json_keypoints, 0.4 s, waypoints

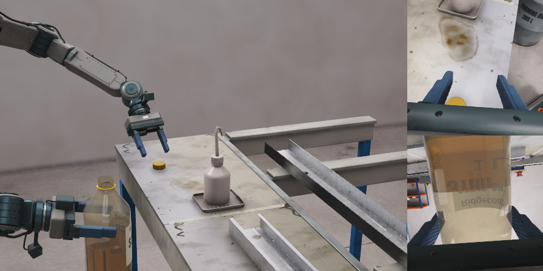R 737 -38 1110, 78 60 -18, -61 79 0, 97. L 491 580 1011, 62 -41 -67, -54 -84 1, 68. Camera 1484 -1106 1771, -41 84 -34, 90 44 0
{"right": {"points": [643.9, -110.3, 1131.5, 773.2, -84.5, 1109.8, 701.5, 8.4, 1110.0]}, "left": {"points": [417.3, 628.8, 1092.2, 467.6, 543.0, 1012.0, 515.1, 616.6, 1010.8]}}

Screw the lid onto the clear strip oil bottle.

{"right": {"points": [643.1, -110.2, 1132.8, 769.4, -80.5, 1111.6, 703.9, 4.4, 1111.7]}, "left": {"points": [387.7, 666.5, 1079.1, 445.8, 590.8, 994.1, 483.0, 670.3, 994.1]}}
